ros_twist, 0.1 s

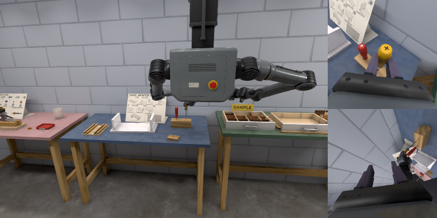R 480 -178 364, 77 61 -18, -47 35 -81, 50. L 607 119 225, 68 45 -58, 56 -83 0, 26. Base. Camera -1058 20 748, 93 17 -32, 17 -98 -4

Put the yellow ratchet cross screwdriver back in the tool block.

right_twist: {linear: {x: 0.000, y: 0.000, z: 0.000}, angular: {x: 0.00, y: 0.00, z: 0.00}}
right_gripper: {position: 0.050}
left_twist: {linear: {x: -0.002, y: 0.000, z: -0.048}, angular: {x: 0.04, y: -0.13, z: 0.00}}
left_gripper: {position: 0.000}
cmd_vel: {linear: {x: 0.000, y: 0.000}, angular: {z: 0.00}}
